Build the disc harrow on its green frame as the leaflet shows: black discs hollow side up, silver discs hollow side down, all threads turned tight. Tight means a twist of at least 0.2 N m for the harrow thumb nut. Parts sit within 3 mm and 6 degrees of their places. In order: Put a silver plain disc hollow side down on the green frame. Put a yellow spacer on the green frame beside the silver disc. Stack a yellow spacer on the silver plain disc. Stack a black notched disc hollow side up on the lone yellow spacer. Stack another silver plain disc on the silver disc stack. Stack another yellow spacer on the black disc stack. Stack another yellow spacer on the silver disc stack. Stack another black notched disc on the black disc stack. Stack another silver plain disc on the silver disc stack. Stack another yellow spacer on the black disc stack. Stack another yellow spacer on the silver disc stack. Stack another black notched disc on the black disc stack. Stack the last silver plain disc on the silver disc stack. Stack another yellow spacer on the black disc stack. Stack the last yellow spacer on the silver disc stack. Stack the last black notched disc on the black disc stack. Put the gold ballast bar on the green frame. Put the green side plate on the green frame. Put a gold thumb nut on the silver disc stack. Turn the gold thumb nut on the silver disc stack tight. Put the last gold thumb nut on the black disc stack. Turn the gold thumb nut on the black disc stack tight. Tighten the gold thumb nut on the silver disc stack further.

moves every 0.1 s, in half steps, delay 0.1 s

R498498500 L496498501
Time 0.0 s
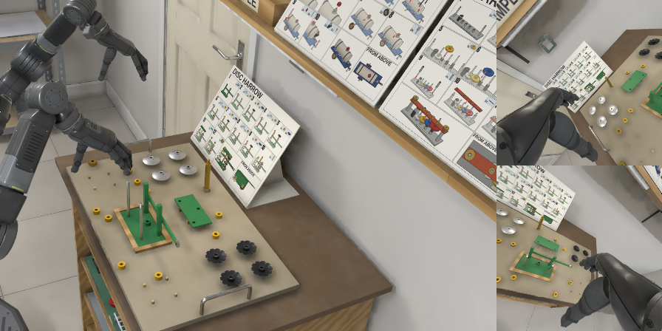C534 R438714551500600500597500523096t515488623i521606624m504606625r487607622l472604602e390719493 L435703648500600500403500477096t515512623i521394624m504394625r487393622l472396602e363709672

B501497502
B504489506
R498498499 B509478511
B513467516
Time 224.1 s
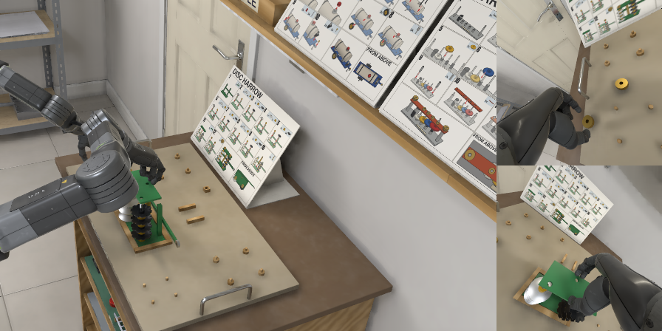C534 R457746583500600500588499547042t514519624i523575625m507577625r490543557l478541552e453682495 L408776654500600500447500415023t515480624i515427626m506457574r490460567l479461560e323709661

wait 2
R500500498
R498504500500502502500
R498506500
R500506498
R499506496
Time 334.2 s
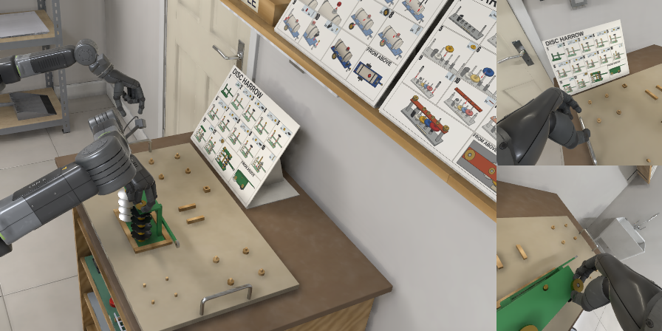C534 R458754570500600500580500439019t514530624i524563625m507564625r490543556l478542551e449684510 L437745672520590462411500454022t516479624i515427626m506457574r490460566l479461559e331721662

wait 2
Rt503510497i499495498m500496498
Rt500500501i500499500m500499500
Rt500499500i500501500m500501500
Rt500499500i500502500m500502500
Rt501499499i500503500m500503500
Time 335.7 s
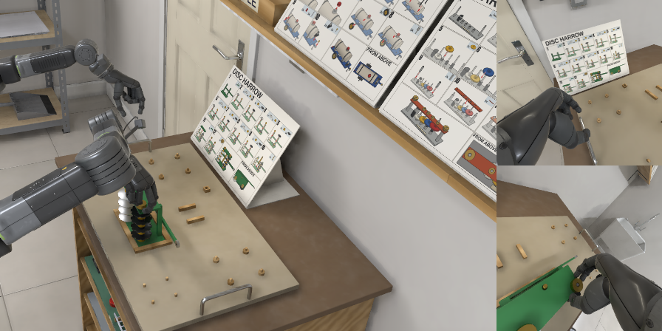C534 R458754569500600500580500440032t514523624i524571625m507570625r490541563l478540557e449684510 L437745672520590462411500454022t516479624i515427626m506457574r490460566l479461559e331721662

R499498496500434502500
R499498496500406502500r500499501l501500501
R499498494500400500500r500499501
R499498496502396500500r500499501
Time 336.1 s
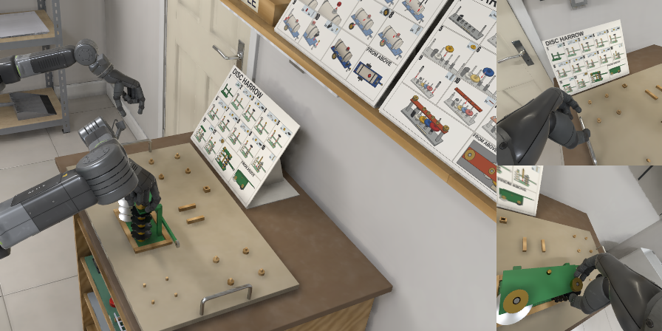C534 R458754569499600499599501488033t514523624i524571625m507570625r490541565l479540559e452683501 L437745672520590462411500454022t516479624i515427626m506457574r490460566l479461559e331721662

R500498498502396500500l500499501e520514405
R500498498500396500500
R500498498500396502500
R500498498502404501500e510534423
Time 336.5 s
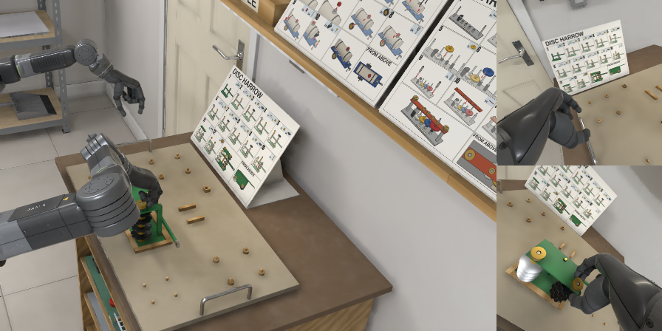C534 R458754569500600499585501553033t514523624i524571625m507570625r490540566l479539560e456686481 L437745672520590462411500454022t516479624i515427626m506457574r490460566l479461559e331720662

R501498498502414501500e503522446
R501496498502424501500
R501496498502450501500
hold
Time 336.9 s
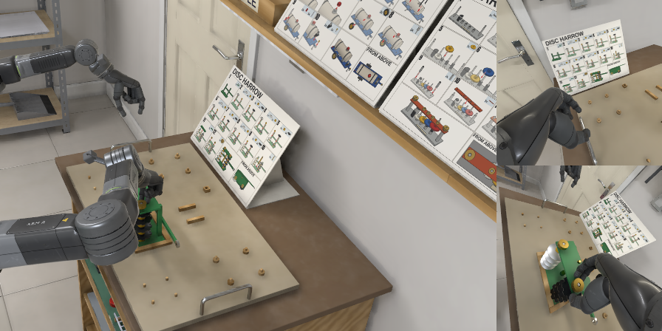C534 R458754569500600499530500595033t514523624i524571625m507570625r490540566l479539560e457692469 L437745672520590462411500454022t516479624i515427626m506457574r490460566l479461559e331721662

hold
hold
hold
hold
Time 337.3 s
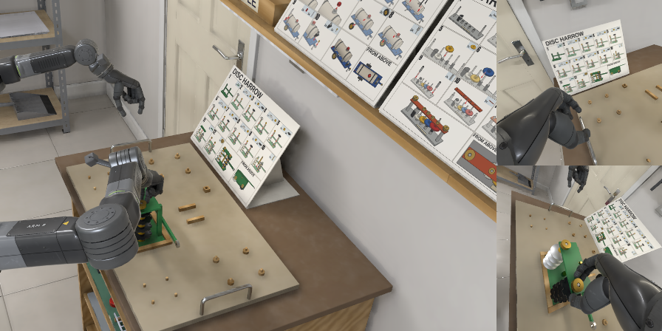C534 R458754569500600500526500596033t514523624i524571625m507570625r490540566l479539560e458693468 L437745672520590462411500454022t516479624i515427626m506457574r490460566l479461559e331721662

R502498500t501501500i500499500m500499500
Rt501505500i500495500m500495500
hold
R500498498500502500500t500504500i500495500m500495500
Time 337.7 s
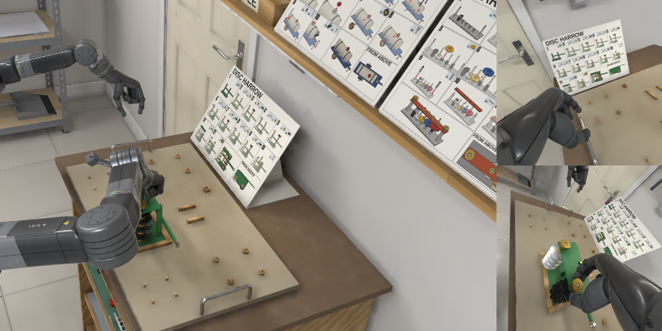C534 R458754569500600500527500596027t515526624i524568625m507568625r490540566l479539560e458693468 L437745672520590462411500454022t516479624i515427626m506457574r490460566l479461559e331721662

Rt500504500i500495500m500495500
R500498498500502500500t500499500i500495500m500498500
R500498498500504500500t500505499i499498499m499498499
R499500496500506500500t501518495i498493498m499493497r500501498l500501498
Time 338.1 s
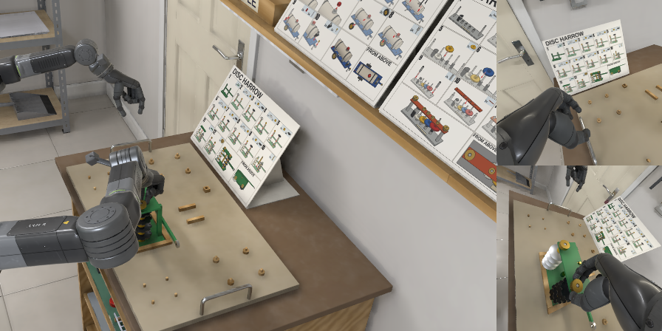C534 R458754569500600500528500596023t515527625i524564626m507565626r490540566l479539560e458693468 L437745672520590462411500454022t516479624i515427626m506457574r490460566l479461559e331721662

R499500496500510500500t503528490i498489496m499488495r500500497l501500497
R499498496502514500500t502521493i499491497m500491496l501500497
R500498498502516500500t503521493i498488497m500489496r500500497l501501497e496486507
R501498498500516500500t503521493r500500497l501500497
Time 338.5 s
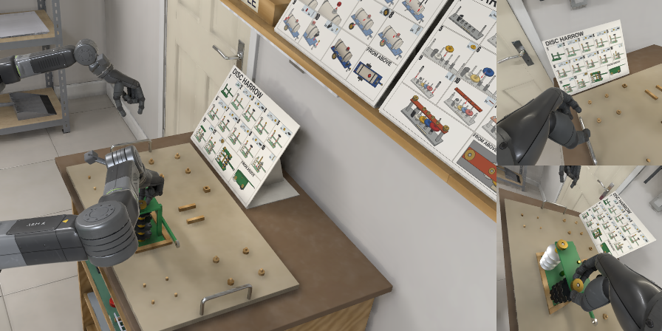C534 R458754569500600500535500594019t515530624i524564625m506564625r490540563l479539557e458692469 L437745672520590462411500454022t516479624i515427626m506457574r490460566l479461559e331721662

R500498498500516500500i498488496m499488495r500500497l500500498
R500498498500518500500t503522492r500500497l500500498
R501498498500518498500t504523492l500500498
R501498498500516498500r500501497l500501498
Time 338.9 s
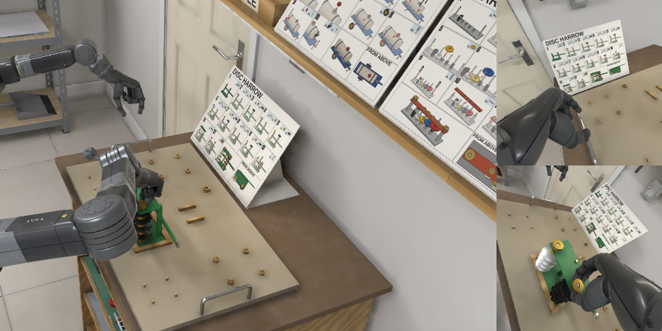C534 R458754569499600500548500588019t514530624i524563625m505563625r491540559l479540554e457690470 L437745672520590462411500454022t516479624i515427626m506457574r490460566l479461559e331721662

R499498496500516500500t505526490i497488496m500487495
R499498496500518500500t506529488i497486495m500486494l500501499
R501498496500518500500r499501499l500501499
R501498498500516500500
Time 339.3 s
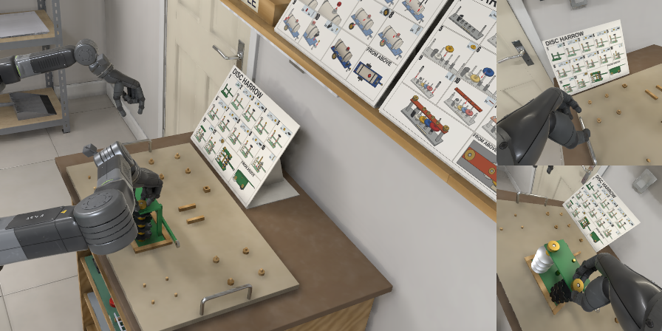C534 R458754569500600500558500581018t513530624i524563625m506564625r491541557l479541552e457688472 L437745672520590462411500454022t516479624i515427626m506457574r490460566l479461559e331721662

R501498498500516500500r499501499l500501499
R501498496500516500500
R501498496500514500500
Rt508528489i497485495r500501500
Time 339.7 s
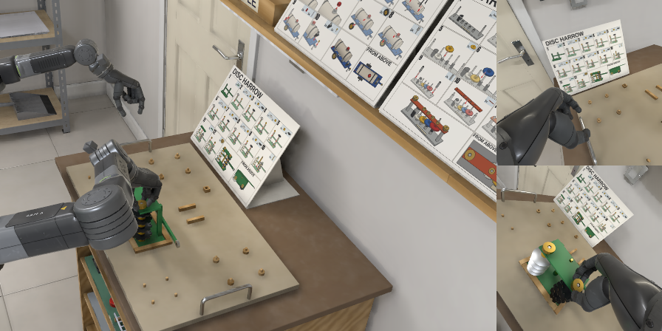C534 R458754569500600500566500575018t512530624i524563625m506564625r490542556l478542551e456687474 L437745672520590462411500454022t516479624i515427626m506457574r490460566l479461559e331721662

R501498498500506500500
R501498496500508500500
Rt509529488
R501498498498506499500
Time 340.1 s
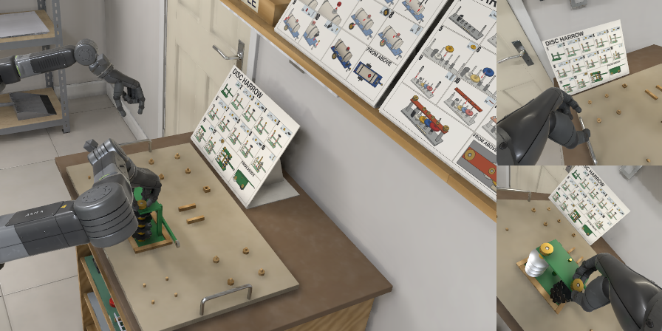C534 R458754569500600501570500571018t513530624i524563625m506564625r490543556l478542551e456687475 L437745672520590462411500454022t516479624i515427626m506457574r490460566l479461559e331721662

hold
R499498496500502500500
hold
hold
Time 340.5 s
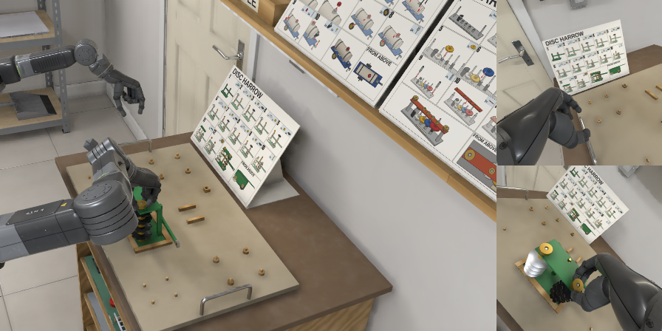C534 R458754569500600500572500570018t514530624i524563625m506563625r490543556l478542551e456686476 L437745672520590462411500454022t516479624i515427626m506457574r490460566l479461559e331721662

hold
Rt505518495i498490497m500491497
Rt501503499i500498499m500498499
Rt500499500i500501500m500501500
Rt500499500i500502500m500501500
Rt500499500i499502500m500502500
R500498498t500498500i500502500m500502500
Rt501494500i499506500m500506500r500499502l500499502
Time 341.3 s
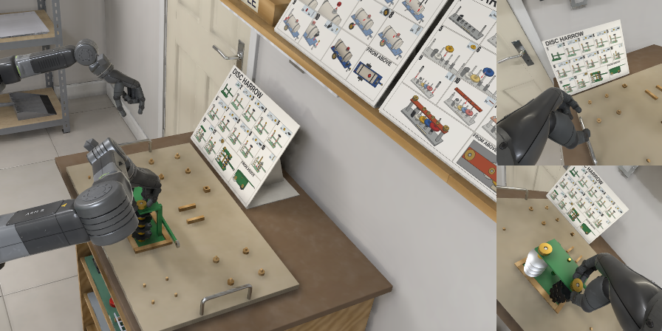C534 R458754569500600500572500569023t513528624i524565626m506566625r490543556l478542551e456686476 L437745672520590462411500454022t516479624i515427626m506457574r490460566l479461559e331721662

Rt501495500m500504500r500499504l500499503
Rt501497500i500503500r500497505l501498506
Rr500499506l500499504
Rl500500503
